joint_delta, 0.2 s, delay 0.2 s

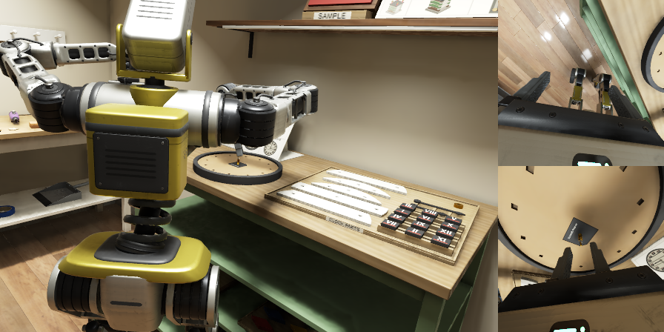R joints 98 32 -98 91 -91 100 -32, 479 -188 70, 0 -27 -96, 100 -2 0, 34. L joints 113 47 -91 117 -68 97 -109, 360 163 171, 0 0 -100, 0 -100 0, 110. Torso joints 346. Base. Camera -744 -204 388, 96 -2 -29, 1 -100 8

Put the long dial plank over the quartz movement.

R524669523647533519557536 L500501500500500500500500 B500500500
